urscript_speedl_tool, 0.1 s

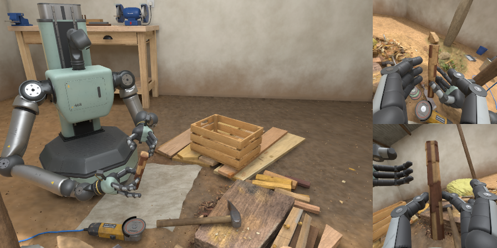R -203 580 835, 95 -32 2, 11 26 -96, 20, tips 0 -19 144, 23 78 145, 0 19 146, -23 80 145. L -185 486 893, 12 20 -97, -95 -27 -17, 52, tips 0 36 145, 23 -34 147, 0 -34 147, -23 -34 147. Camera 922, 0 39 92, 100 0 0

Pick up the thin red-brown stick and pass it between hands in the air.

speedl(in_tool([0.000, 0.000, 0.000, 0.00, 0.00, 0.00]), a=5) # right
rq_move(244) # right
set_thumb([0.000, 0.000, 0.000]) # right
set_index([0.000, 0.000, 0.000]) # right
set_middle([0.000, 0.000, 0.000]) # right
set_ring([0.000, 0.000, 0.000]) # right
speedl(in_tool([-0.007, -0.013, 0.109, 0.00, 0.00, 0.00]), a=5) # left
rq_move(170) # left
set_thumb([0.000, 0.000, 0.000]) # left
set_index([0.000, 0.010, 0.000]) # left
set_middle([0.000, 0.000, 0.000]) # left
set_ring([0.000, 0.010, 0.000]) # left
